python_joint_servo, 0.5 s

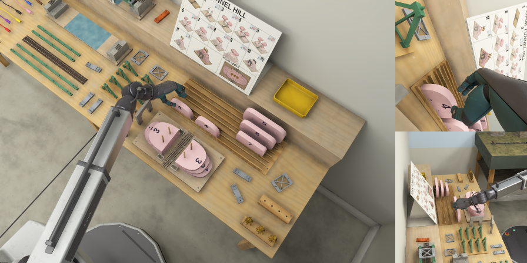R joints -24 83 207 -50 -54 26, 813 192 86, 15 -56 -82, 99 13 10, 35, tips 15 23 122, 21 72 123, 4 72 123, -13 72 119, -27 74 108. Torso joints 693. Base. Camera 381 -296 1386, 27 23 -93, 66 -76 0
arm.servo_j([-0.414, 1.443, 0.207, -0.869, -0.951, 0.447])
arm.gripper.move(0.035)
arm.move_thumb(0.015, 0.023, 0.122)
arm.move_index(0.021, 0.072, 0.123)
arm.move_middle(0.004, 0.072, 0.123)
arm.move_ring(-0.013, 0.072, 0.119)
arm.move_little(-0.027, 0.074, 0.108)
torso.move(0.693)
base.move(0.000, 0.000, 0.000)

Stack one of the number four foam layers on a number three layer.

arm.servo_j([-0.415, 1.436, 0.207, -0.872, -0.941, 0.448])
arm.move_thumb(0.015, 0.022, 0.122)
